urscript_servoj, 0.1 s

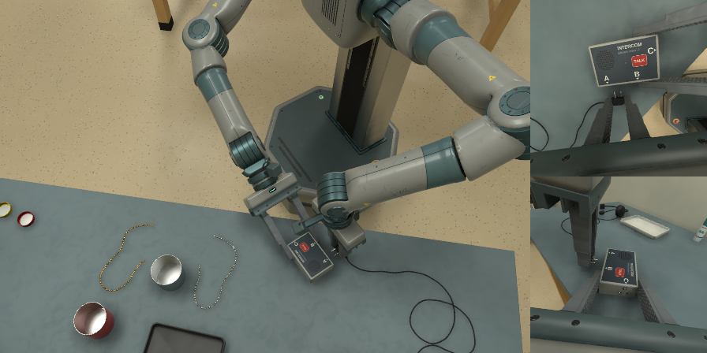R joints 73 -20 -92 63 -88 25 -20, 505 499 22, -4 88 -47, 100 4 0, 65. L joints -25 116 2 115 99 -66 32, 430 549 27, -9 12 -99, 2 -99 -12, 23. Torso joints 633. Camera 751 792 1089, -22 -41 -88, -86 51 -2
servoj([1.2667, -0.3508, -1.6141, 1.0939, -1.5393, 0.4341, -0.3577]) # right
rq_move(126) # right
servoj([-0.4350, 2.0225, 0.0381, 2.0144, 1.7244, -1.1586, 0.5501]) # left
rq_move(209) # left
set_torso([0.633])

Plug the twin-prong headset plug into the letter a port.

servoj([1.2653, -0.3517, -1.6125, 1.0915, -1.5358, 0.4369, -0.3617]) # right
rq_move(146) # right
servoj([-0.4517, 2.0263, 0.0520, 1.9808, 1.7378, -1.1616, 0.5224]) # left
rq_move(255) # left
